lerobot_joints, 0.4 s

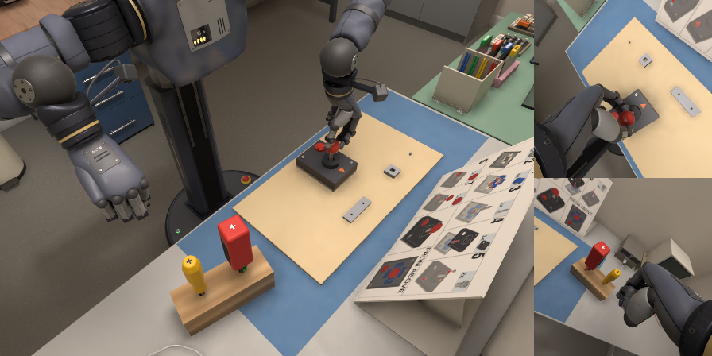R joints 105 95 -87 130 -101 75 -144, 419 -380 1111, 0 0 -100, 100 0 0, 0, tips 21 44 80, 17 47 124, 7 43 74, -10 40 67, -22 39 60. L joints 106 24 -117 107 96 -76 166, 464 70 960, -2 -47 -89, -4 -88 47, 29, tips 15 -24 125, 24 -67 126, 6 -69 126, -10 -40 66, -22 -39 60. Torso joints 724. Base. Camera 819 -462 1585, -48 42 -77, 70 71 -5
{"right_j1.pos": 105.0, "right_j2.pos": 94.9, "right_j3.pos": -86.6, "right_j4.pos": 129.7, "right_j5.pos": -100.7, "right_j6.pos": 74.7, "right_j7.pos": -143.7, "right_grip.pos": 0, "right_thumb_x.pos": 20.9, "right_thumb_y.pos": 43.8, "right_thumb_z.pos": 80.3, "right_index_x.pos": 17.4, "right_index_y.pos": 46.7, "right_index_z.pos": 124.2, "right_middle_x.pos": 6.6, "right_middle_y.pos": 43.4, "right_middle_z.pos": 74.4, "right_ring_x.pos": -10.1, "right_ring_y.pos": 40.4, "right_ring_z.pos": 66.6, "right_little_x.pos": -22.4, "right_little_y.pos": 38.8, "right_little_z.pos": 59.9, "left_j1.pos": 106.0, "left_j2.pos": 24.3, "left_j3.pos": -116.9, "left_j4.pos": 107.3, "left_j5.pos": 96.5, "left_j6.pos": -75.8, "left_j7.pos": 166.2, "left_grip.pos": 30, "left_thumb_x.pos": 15.2, "left_thumb_y.pos": -23.7, "left_thumb_z.pos": 124.8, "left_index_x.pos": 24.0, "left_index_y.pos": -66.7, "left_index_z.pos": 125.7, "left_middle_x.pos": 6.1, "left_middle_y.pos": -68.8, "left_middle_z.pos": 125.7, "left_ring_x.pos": -9.9, "left_ring_y.pos": -40.5, "left_ring_z.pos": 65.8, "left_little_x.pos": -21.7, "left_little_y.pos": -38.8, "left_little_z.pos": 59.8, "t1.pos": 724.0, "forward.pos": 0.0, "left.pos": 0.0, "turn_left.pos": 0.0}

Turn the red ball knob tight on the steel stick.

{"right_j1.pos": 104.9, "right_j2.pos": 94.9, "right_j3.pos": -86.7, "right_j4.pos": 129.7, "right_j5.pos": -100.8, "right_j6.pos": 74.6, "right_j7.pos": -143.7, "right_grip.pos": 1, "right_thumb_x.pos": 20.8, "right_thumb_y.pos": 43.9, "right_thumb_z.pos": 80.3, "right_index_x.pos": 16.8, "right_index_y.pos": 48.1, "right_index_z.pos": 125.2, "right_middle_x.pos": 6.6, "right_middle_y.pos": 43.4, "right_middle_z.pos": 74.4, "right_ring_x.pos": -10.1, "right_ring_y.pos": 40.4, "right_ring_z.pos": 66.6, "right_little_x.pos": -22.1, "right_little_y.pos": 38.0, "right_little_z.pos": 60.6, "left_j1.pos": 105.5, "left_j2.pos": 25.1, "left_j3.pos": -117.0, "left_j4.pos": 107.0, "left_j5.pos": 92.1, "left_j6.pos": -74.0, "left_j7.pos": 140.6, "left_grip.pos": 11, "left_thumb_x.pos": 16.3, "left_thumb_y.pos": -41.4, "left_thumb_z.pos": 120.7, "left_index_x.pos": 23.0, "left_index_y.pos": -61.4, "left_index_z.pos": 124.0, "left_middle_x.pos": 6.1, "left_middle_y.pos": -61.2, "left_middle_z.pos": 123.2, "left_ring_x.pos": -9.9, "left_ring_y.pos": -40.5, "left_ring_z.pos": 62.8, "left_little_x.pos": -20.7, "left_little_y.pos": -38.8, "left_little_z.pos": 56.8, "t1.pos": 724.6, "forward.pos": -0.1, "left.pos": 0.0, "turn_left.pos": 0.0}
